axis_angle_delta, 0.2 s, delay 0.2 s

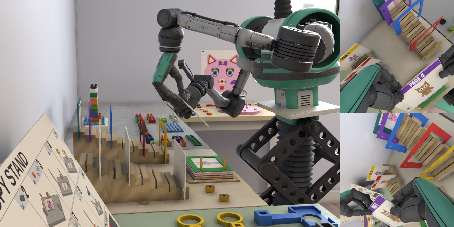R 414 112 210, 11 99 7, 75 -4 -66, 0, tips 15 39 125, 21 54 126, 3 53 126, -13 52 122, -27 56 109. L 447 227 240, -60 -4 -80, -79 15 59, 0, tips 15 -40 124, 20 -54 126, 4 -53 125, -12 -51 122, -28 -49 109. Base. Camera 664 1334 391, -17 -97 -17, -99 17 1

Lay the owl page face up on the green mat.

right position: 0.0 0.0 0.0; gripper: 0.1; thumb: 0.1 1.8 -0.8; index: -0.1 -0.9 -0.5; middle: 0.1 -0.3 -0.3; ring: 0.1 -0.3 -0.1; little: 0.0 -0.4 0.0
left position: 0.6 0.0 0.8; rotation: -1.00 0.01 -0.05 0.1; gripper: 0.2; thumb: 0.0 0.3 0.0; index: 0.0 -0.2 0.0; middle: 0.0 -0.2 0.0; ring: 0.0 -0.3 0.0; little: 0.0 -0.3 0.0
base: 0.0 0.0 0.0
